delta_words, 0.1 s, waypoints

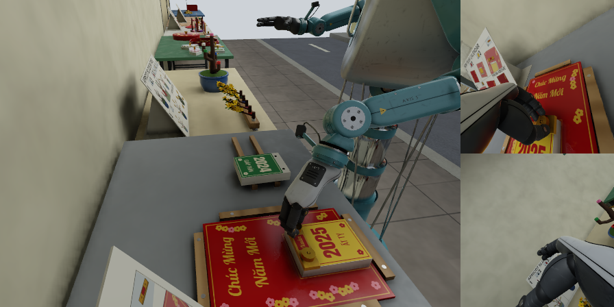R 166 119 1139, -60 -3 -80, -80 -1 60, 96, tips 15 -12 123, 21 106 124, 4 106 125. L 134 402 367, 0 100 -1, 66 1 75, 17, tips 16 -31 124, 24 -62 125, 6 -62 125. Base. Camera 459, 0 54 84, 100 0 0

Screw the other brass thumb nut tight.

R right 0 tipaway 0 L down 1 tipaway 1 cw 40 close 14t501488497i499505498m500505498 B500500500
